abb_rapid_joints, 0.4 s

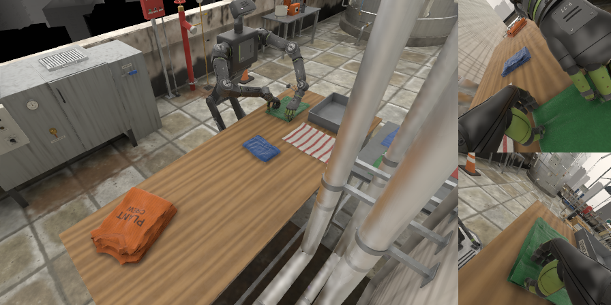R joints 66 38 -95 99 94 -40 -42, 402 -41 37, 0 5 -100, -2 100 5, 35, tips 15 22 124, 21 72 125, 4 72 125, -12 73 122, -28 75 109. L joints 87 2 -134 49 -13 39 100, 556 -32 39, -1 0 -100, -6 100 0, 36, tips 15 -21 124, 21 -73 125, 4 -72 125, -13 -73 122, -27 -75 109. Torso joints 462. Base. Camera 1356 -1382 1113, -54 49 -68, 70 71 -4
T_ROB_R: MoveAbsJ [66.5,38.2,-94.9,99.1,93.9,-40.2,-41.6], vmax, fine, tool0;
T_ROB_R: g_MoveTo 35.5;
T_ROB_R: Set_thumb [14.8,21.7,124.4];
T_ROB_R: Set_index [21.0,72.0,125.3];
T_ROB_R: Set_middle [4.1,72.3,125.2];
T_ROB_R: Set_ring [-12.5,72.9,121.9];
T_ROB_R: Set_little [-28.0,75.1,109.0];
T_ROB_L: MoveAbsJ [87.3,1.8,-134.5,48.7,-13.3,39.0,100.0], vmax, fine, tool0;
T_ROB_L: g_MoveTo 35.9;
T_ROB_L: Set_thumb [14.8,-21.2,124.0];
T_ROB_L: Set_index [21.0,-72.6,125.2];
T_ROB_L: Set_middle [4.2,-71.8,125.1];
T_ROB_L: Set_ring [-12.6,-73.1,121.9];
T_ROB_L: Set_little [-27.0,-75.0,109.1];
Set_torso [462.1];
Set_base [0.0,0.0,0.0];

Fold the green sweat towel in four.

T_ROB_R: MoveAbsJ [65.5,37.4,-95.4,98.7,92.2,-39.0,-40.9], vmax, fine, tool0;
T_ROB_R: g_MoveTo 35.6;
T_ROB_R: Set_thumb [14.9,22.0,124.3];
T_ROB_R: Set_index [20.7,71.4,125.3];
T_ROB_R: Set_middle [4.2,72.9,125.2];
T_ROB_R: Set_ring [-12.5,73.3,121.9];
T_ROB_R: Set_little [-27.9,75.4,109.0];
T_ROB_L: MoveAbsJ [85.3,2.8,-131.7,48.1,-17.5,39.1,101.0], vmax, fine, tool0;
T_ROB_L: g_MoveTo 36.2;
T_ROB_L: Set_thumb [15.0,-20.6,123.9];
T_ROB_L: Set_index [20.9,-72.9,125.2];
T_ROB_L: Set_middle [4.2,-71.6,125.2];
T_ROB_L: Set_ring [-12.7,-73.0,121.9];
T_ROB_L: Set_little [-27.0,-75.2,109.1];
